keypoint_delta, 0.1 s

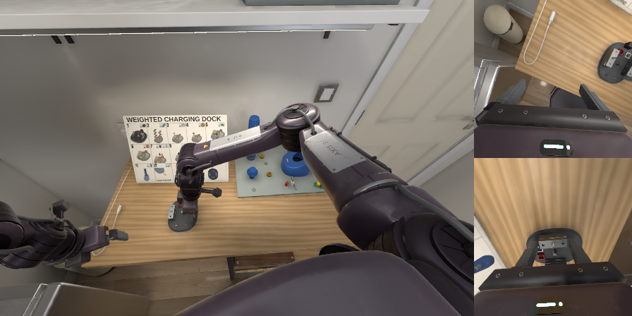R -176 632 297, -19 98 -1, 7 0 -100, 64. L -387 538 142, -10 97 22, 92 0 40, 110. Base. Camera 673, 0 75 67, 100 0 0

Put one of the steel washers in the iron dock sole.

R500495500 L500500500 B500500500
